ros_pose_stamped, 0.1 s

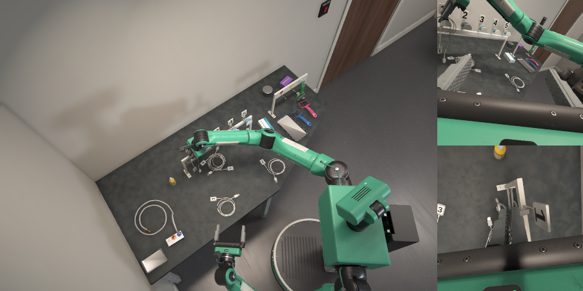R 813 -403 1078, 37 1 -93, 60 -76 23, 5. L 572 16 1188, -7 -99 -7, -96 5 26, 110. Camera 524 325 2578, 8 -47 -88, -100 -6 -6
right_pose: {position: {x: 0.8127, y: -0.4026, z: 1.0778}, orientation: {x: 0.922, y: 0.339, z: 0.178, w: 0.060}}
right_gripper: {position: 0.0055}
left_pose: {position: {x: 0.5718, y: 0.0165, z: 1.1876}, orientation: {x: 0.564, y: -0.466, z: 0.395, w: 0.556}}
left_gripper: {position: 0.1100}

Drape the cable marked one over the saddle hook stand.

right_pose: {position: {x: 0.8156, y: -0.3990, z: 1.0781}, orientation: {x: 0.921, y: 0.340, z: 0.179, w: 0.061}}
right_gripper: {position: 0.0052}
left_pose: {position: {x: 0.5716, y: 0.0164, z: 1.1877}, orientation: {x: 0.564, y: -0.466, z: 0.395, w: 0.555}}
